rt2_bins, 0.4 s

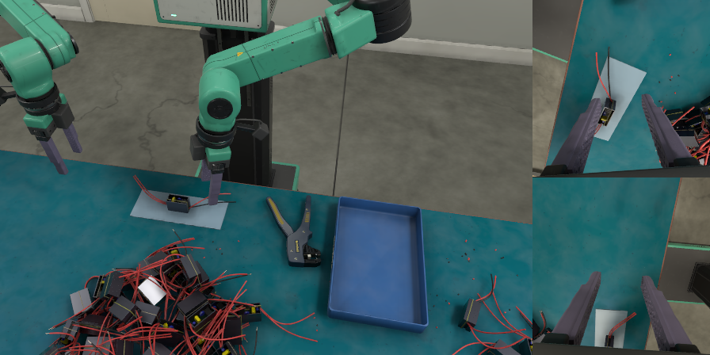R 429 -235 108, 0 0 -100, -100 0 0, 52. L 441 65 91, 4 -16 -99, 88 47 -4, 52. Camera 975 278 759, -65 -12 -75, -18 98 0

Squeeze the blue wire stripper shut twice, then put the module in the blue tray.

0 128 127 128 128 128 128 90 127 95 125 125 121 71 89
